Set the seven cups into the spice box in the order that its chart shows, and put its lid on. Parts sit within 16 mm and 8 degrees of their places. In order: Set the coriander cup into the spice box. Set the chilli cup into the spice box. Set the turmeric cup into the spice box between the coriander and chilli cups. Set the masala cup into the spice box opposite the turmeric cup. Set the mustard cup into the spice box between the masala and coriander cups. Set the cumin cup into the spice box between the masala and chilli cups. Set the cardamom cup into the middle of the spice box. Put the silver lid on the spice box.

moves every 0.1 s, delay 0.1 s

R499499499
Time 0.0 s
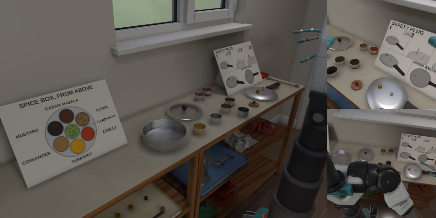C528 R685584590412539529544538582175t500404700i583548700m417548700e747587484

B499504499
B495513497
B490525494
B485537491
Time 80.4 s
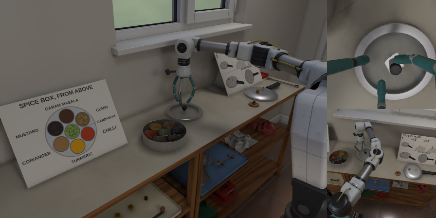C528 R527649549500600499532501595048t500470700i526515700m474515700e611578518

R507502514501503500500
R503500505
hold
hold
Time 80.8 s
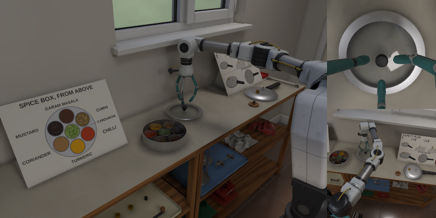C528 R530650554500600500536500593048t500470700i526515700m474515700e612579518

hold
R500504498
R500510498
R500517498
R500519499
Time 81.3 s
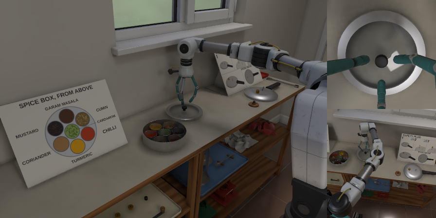C528 R530652554500600500536500593048t500470700i526515700m474515700e612580518

R500519499
R500517498t500504500i497498500m503498500
R500512498t500504499i496497499m505497499
R500507498t500509498i489493497m512493497
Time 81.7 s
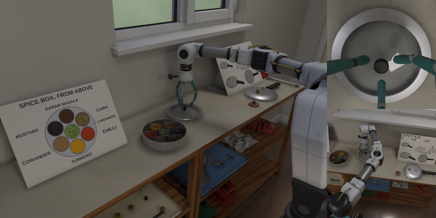C528 R530658554500600500536500593047t500471700i526515700m474515700e612583518

Rt500502499i498499499m502499499
Rt500499501i501501501m498501501
hold
Rt500504501i496498501m504497501
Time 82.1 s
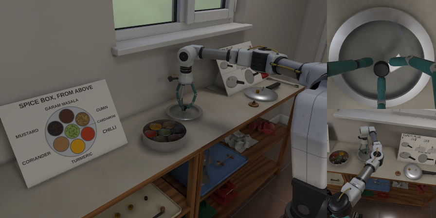C528 R530660554500600500536500593035t500476699i521512699m480512699e612584518

Rt500511500i490494500m511494500
Rt500513500i489494500m511494500
Rt500504498i495497498m505497498
Rt500507496i490494495m511494494
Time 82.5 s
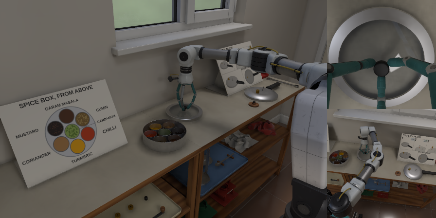C528 R530660554500600500536500593024t500482700i516509700m484509701e612584518

Rt500512494i483490492m518490491
R500493498
R500484498t500513496
R499469498500499500500i483491493m517490493
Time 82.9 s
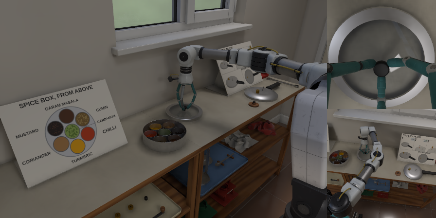C528 R530660554500600500536500593022t500483698i515508699m485509699e612584518

R499454496500498500500i482491493m518489493
R494449485500497500500t500513496i481490493m519488493
R488456467500496500500
R481470451500496500500
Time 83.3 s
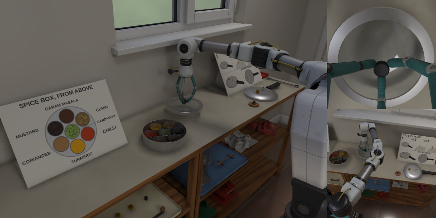C528 R529648553500600500534500594022t500483698i515509699m485509699e612578518

R477482440500495500500
R475489436500496500500
R474493434500496500500
R474495434500496500500
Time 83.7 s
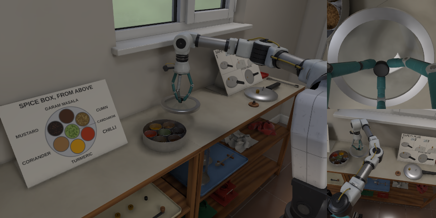C528 R522641536500600500529500596022t500483698i515508699m484509699e609575517

R474498434500496499500e477498488
R474500434499496500500
R474501434499496500500
R475503436499496500500
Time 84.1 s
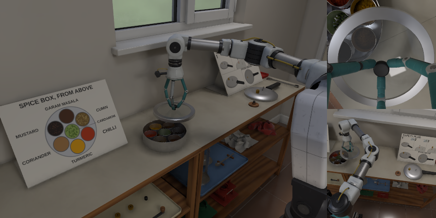C528 R512640514500600501525499597022t500483698i515508699m484508699e601574514

R477504440500496500500
R481504450500497500500
R486503463500497500500m520490492
R492501477
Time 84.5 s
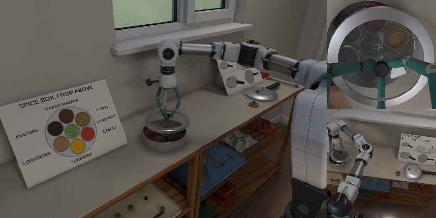C528 R504642494500600500520500598022t500483698i515508699m484508699e592575508

R496500488
hold
hold
hold
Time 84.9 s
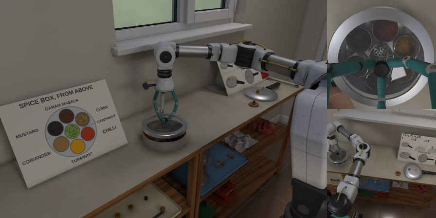C528 R502642489500600500519500598022t500483698i515508699m485509699e589575506

R500505498501500500500
R500512497
R500516497502500499500
R500516498
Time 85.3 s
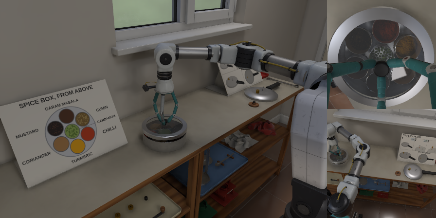C528 R502645488500600501519499598022t500483698i515508699m485509699e589576506

R500513499
R501512499t500510497i485493494m515491494
R501508498t500503499i495498498m505497498
R500504498t500499500i501500500m499500500
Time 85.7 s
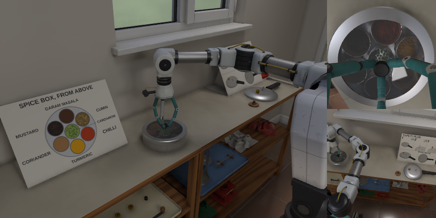C528 R502650489501600502519498598022t500483698i515509699m484509699e588578506

Rt500499500i501500500m499501500
Rt500498500i502500500m499501500
R500500499t500498500i502501500m499501500
Rt500494500i506503500m495503500
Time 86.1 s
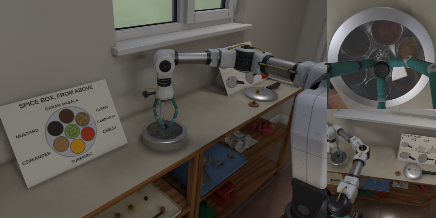C528 R502651488501600502519498598027t500481698i517510699m482510699e588579506

Rt500494501m494503500
Rt500495501i505503500
Rt500497501m498501500
hold
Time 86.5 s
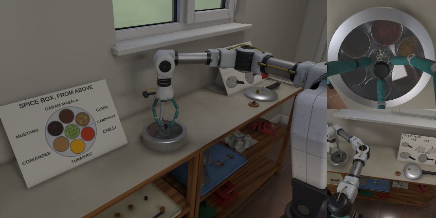C528 R502651488501600502519498598040t500474699i523513699m476513699e588579506

hold
R501490498
R501482498500500501500
R504474498501500505500
R507473497502500510500t500496500i503502500m498502500
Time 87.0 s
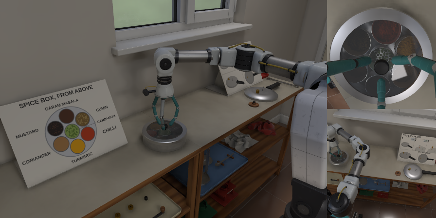C528 R502647488499600502519498598041t500473699i524513699m476514699e589577507

R510473497503500516500t500491500i507505500m493504500
R513475496504500519500t500486500i512507500m488507500
R514476495504500521500t500484500i514508500m485508500
R515477494504500522500t500483500i515509500m484509500
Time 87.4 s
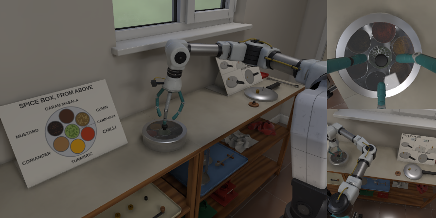C528 R504639488482598506519497598063t500462699i533519699m468519699e599574512

R515477494504499522500t500483500i516509500m484509500
R515477494505499522500t500485500i514508500m487508500
R514477494505499522500t500491500
R514478494504500522500
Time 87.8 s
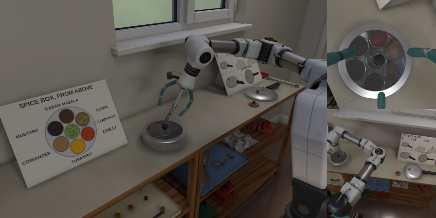C528 R508630487455588512519496598108t500439700i552530699m448530700e618574520

R513479495504500522500
R513480495504499521500
R511482494504499518500
R509485495503499514500
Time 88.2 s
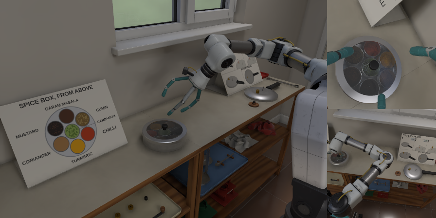C528 R511622486434574516520496598110t500439700i553531699m447531700e632575523

R506490496502500510500
R503494497501500506500
hold
R500498498
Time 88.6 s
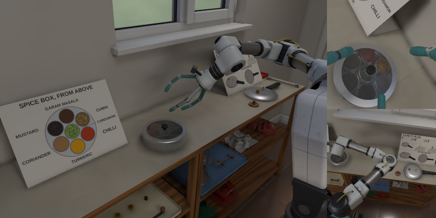C528 R512620485428567517520496598110t500439700i553531699m447531700e636576524

hold
hold
hold
hold
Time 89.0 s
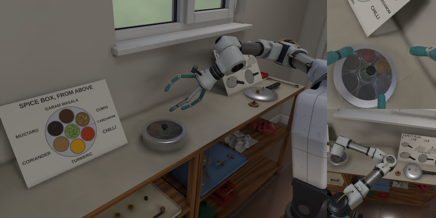C528 R512619485428567517520497598110t500439700i553531699m447531700e636577524

hold
hold
hold
hold
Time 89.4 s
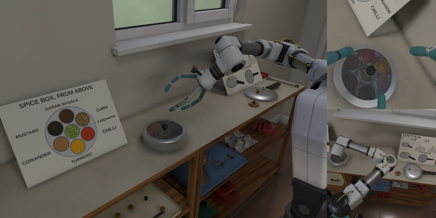C528 R512620485428567517520497598110t500439700i553531699m447531700e636577524

done
